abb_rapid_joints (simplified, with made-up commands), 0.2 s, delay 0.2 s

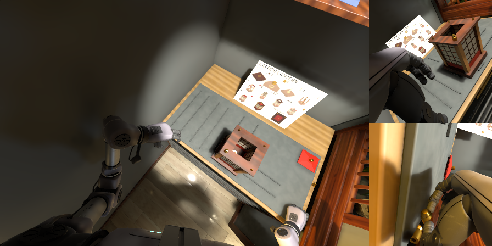R joints -48 37 64 -88 -42 98, 81 -664 22, -8 -86 -50, 100 -8 -1, 6, tips 15 28 108, 22 56 110, 5 43 74, -11 40 66, -27 38 59. L joints 4 14 131 -124 100 153, 330 89 323, -5 -18 -98, -51 85 -13, 63, tips 15 -7 124, 24 -86 126, 5 -86 126, -11 -40 66, -27 -38 59. Torso joints 642. Base. Camera 215 7 879, 36 5 -93, 13 -99 0
T_ROB_R: MoveAbsJ [-47.6,37.0,63.9,-88.4,-41.6,98.4], v10, fine, tool0;
T_ROB_R: g_MoveTo 6.2;
T_ROB_R: Set_thumb [15.5,28.4,108.4];
T_ROB_R: Set_index [21.6,55.7,110.1];
T_ROB_R: Set_middle [5.0,43.3,74.2];
T_ROB_R: Set_ring [-11.3,40.2,66.1];
T_ROB_R: Set_little [-27.1,37.8,59.3];
T_ROB_L: MoveAbsJ [3.5,14.5,130.9,-124.3,100.2,153.3], v10, fine, tool0;
T_ROB_L: g_MoveTo 63.2;
T_ROB_L: Set_thumb [14.9,-7.4,124.5];
T_ROB_L: Set_index [24.0,-85.5,125.6];
T_ROB_L: Set_middle [5.0,-85.6,125.6];
T_ROB_L: Set_ring [-11.3,-40.1,66.0];
T_ROB_L: Set_little [-27.1,-37.7,59.5];
Set_torso [642.0];
Set_base [0.0,0.0,0.0];

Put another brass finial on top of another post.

T_ROB_R: MoveAbsJ [-47.7,36.9,64.1,-88.4,-42.1,98.0], v10, fine, tool0;
T_ROB_R: g_MoveTo 0.0;
T_ROB_R: Set_thumb [16.5,33.7,106.6];
T_ROB_R: Set_index [21.6,50.6,107.5];
T_ROB_R: Set_middle [5.0,43.4,69.3];
T_ROB_R: Set_ring [-11.4,40.2,61.3];
T_ROB_R: Set_little [-27.1,37.8,56.3];
T_ROB_L: g_MoveTo 63.5;
T_ROB_L: Set_thumb [15.0,-6.7,124.4];
T_ROB_L: Set_index [24.3,-85.8,125.6];
T_ROB_L: Set_middle [5.0,-85.9,125.6];
T_ROB_L: Set_ring [-11.5,-40.0,66.1];
T_ROB_L: Set_little [-27.2,-37.9,59.4];
Set_base [0.0,-0.1,0.0];
